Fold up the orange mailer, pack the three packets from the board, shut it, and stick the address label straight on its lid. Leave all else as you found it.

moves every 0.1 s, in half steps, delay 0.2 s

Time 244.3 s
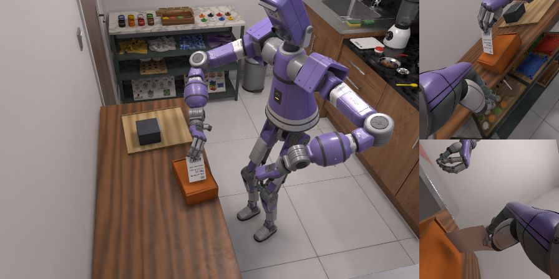C542 R487754502472560426538436433000t515542624i521553625m504552624r488549621e491709621 L554759468500600500599500487000t514461623i521452625m504451624r487449622e649687472

R492528521 L417512507500488500500
R490526523 L419512510500490500500e427558497
R490528521 L417512509500490500500
R490530519 L417512509498488500500
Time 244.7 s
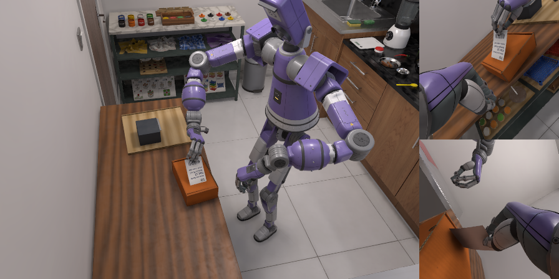C542 R485760505474560425540436435000t515542624i521553625m504552624r488549621e490707619 L539762469500600500600500495000t514461623i521452625m504451624r487449622e636704471

R491532517 L415514509498488500500
R494534513 L417514509500488500500
R494534511 L419514510500488502500
R494532509 L425512509500490502500
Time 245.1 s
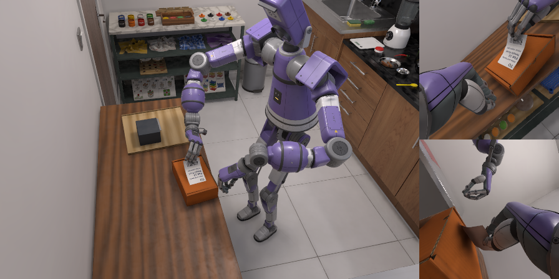C542 R483767509474560425540436435000t515542624i521553625m504552624r488549621e491709620 L519765471501600500600499504000t514461623i521452625m504451625r487449622e619714471

R497520506t499510496 L452508505
hold
R500500500
hold
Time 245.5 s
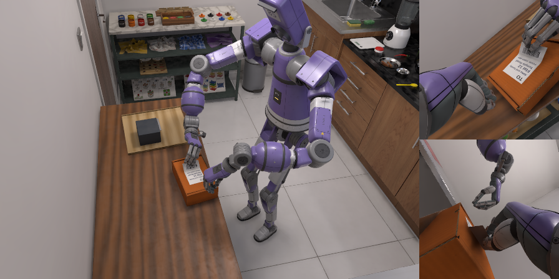C542 R482772511474560424540436435000t515542624i521553625m504551624r488549621e492712619 L506767473501600501600499510000t514461623i521452625m504451625r487449622e605720474

L497500504500498500500
L477504524500496502500
L456510549499496506500
L448514562499494506500
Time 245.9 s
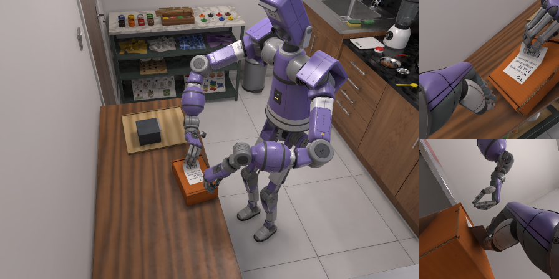C542 R482772511474560425540436435000t515541624i521553625m504551624r488549621e492712619 L506767473500600501599500511000t514461623i521452625m504451625r487449622e605720475

L448514562499494506500
L458518551499496506500
L470524543499498504500
L482526529
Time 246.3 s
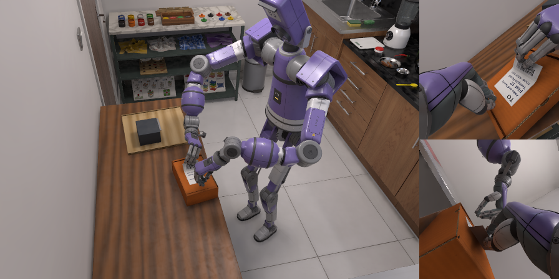C542 R482772511474560425540436435000t515541624i521553625m504551623r488549621e492712619 L495770485496600500599504514000t514461623i521452625m504451625r487449622e597725479

L490524519
L498522510
L499518504
L500510500
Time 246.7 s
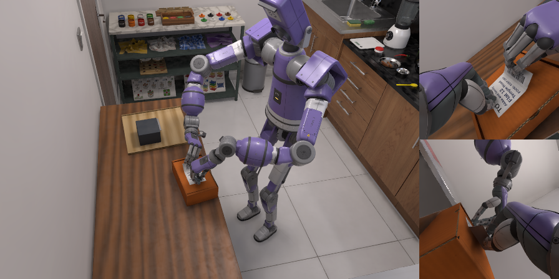C542 R482772511474560425540436435000t515541624i521553625m504551623r488549621e492712619 L492775491495600500599505515000t514461623i521452625m504451625r487449622e592729484

Lt501490497i500502498m501501499
Lt503477490i499510495m501505497
Lt505465481i498517490m501509495
Rt499507497i499494497m501496497 Lt506466480i498516490
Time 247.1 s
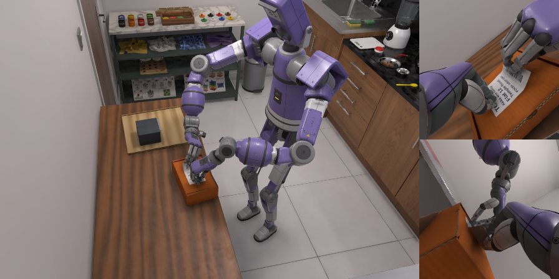C542 R482772511474560425540436435000t515541624i521553625m504551623r488549621e492712619 L492776491495600500599505515000t514460623i521453625m504451624r487449622e592729484

Rt500502499i500498499m500499499
Rt500499500i500501500m500501500r500501500 Lt507470483i499517490
Rt500499500i500502500m499502500r500502500
Rt500499500i500503500m500502500r500503500 Lt507470483i499519490m501510495
